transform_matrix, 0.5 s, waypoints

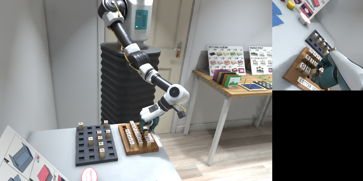R 482 -232 53, -18 2 -98, -34 -94 5, 5, tips 16 33 124, 16 61 125, 7 45 63, -10 43 56, -22 42 51. Base. Camera 1031 -716 578, -73 55 -41, 57 82 7
matrix: 0.924 -0.336 -0.180 0.482 -0.339 -0.941 0.015 -0.232 -0.174 0.047 -0.984 0.053; gripper: 0.005; thumb: 0.016 0.033 0.124; index: 0.016 0.061 0.125; middle: 0.007 0.045 0.063; ring: -0.010 0.043 0.056; little: -0.022 0.042 0.051
base: 0.000 0.000 0.000

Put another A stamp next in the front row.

matrix: 0.924 -0.336 -0.180 0.481 -0.339 -0.941 0.015 -0.231 -0.174 0.047 -0.984 0.040; gripper: 0.000; thumb: 0.016 0.042 0.121; index: 0.017 0.052 0.122; ring: -0.010 0.043 0.055
